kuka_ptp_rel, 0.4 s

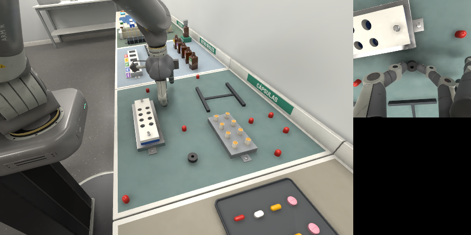R joints 53 41 81 128 -70 67 -34, 453 92 26, 0 0 -100, 26 97 0, 22, tips 0 -24 175, 30 120 161, 0 21 177, -30 120 161. Torso joints 664. Base. Camera 361 -472 407, 18 74 -65, 96 -28 -6

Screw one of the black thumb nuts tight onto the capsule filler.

PTP_REL {A1 10.35, A2 -1.67, A3 11.21, A4 -0.50, A5 2.89, A6 7.52, A7 -16.65}
GRIP(5.8)
SET_thumb({thumb_x 0.0, thumb_y 1.7, thumb_z 0.2})
SET_index({index_x 0.0, index_y -6.7, index_z 4.3})
SET_middle({middle_x 0.0, middle_y -3.9, middle_z -0.9})
SET_ring({ring_x 0.0, ring_y -10.8, ring_z 7.5})
